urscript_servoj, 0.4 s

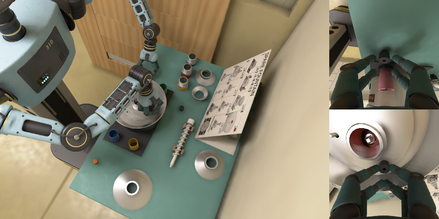R joints 63 -8 -81 73 47 -96 11, 450 105 142, 23 -9 -97, 40 92 1, 17, tips 18 -16 130, 19 17 131, -19 4 126, -19 -5 126. L joints 78 89 -126 110 -67 33 5, 309 322 31, 9 -49 -87, 98 18 0, 34, tips 18 25 131, 19 -25 131, -19 -25 131, -19 25 131. Torso joints 737. Base. Camera 672 -285 1143, -16 38 -91, 91 42 1
servoj([1.1075, -0.1425, -1.4092, 1.2749, 0.8203, -1.6778, 0.1850]) # right
rq_move(217) # right
set_thumb([0.018, -0.016, 0.130]) # right
set_index([0.019, 0.017, 0.131]) # right
set_middle([-0.019, 0.004, 0.126]) # right
set_ring([-0.019, -0.005, 0.126]) # right
servoj([1.3560, 1.5576, -2.1963, 1.9248, -1.1775, 0.5818, 0.0917]) # left
rq_move(178) # left
set_thumb([0.018, 0.025, 0.131]) # left
set_index([0.019, -0.025, 0.131]) # left
set_middle([-0.019, -0.025, 0.131]) # left
set_ring([-0.019, 0.025, 0.131]) # left
set_torso([0.737])
set_base([0.000, 0.000, 0.0000])

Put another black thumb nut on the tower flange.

servoj([1.0905, -0.1752, -1.3803, 1.2285, 0.7989, -1.7307, 0.3518]) # right
rq_move(251) # right
set_thumb([0.018, 0.016, 0.111]) # right
set_index([0.019, -0.030, 0.094]) # right
set_middle([-0.019, -0.028, 0.099]) # right
set_ring([-0.019, 0.027, 0.099]) # right
servoj([1.3559, 1.5573, -2.1964, 1.9252, -1.1784, 0.5814, 0.0928]) # left
rq_move(179) # left
set_index([0.019, -0.025, 0.132]) # left
set_ring([-0.019, 0.026, 0.131]) # left
set_base([0.000, 0.000, -0.0004])
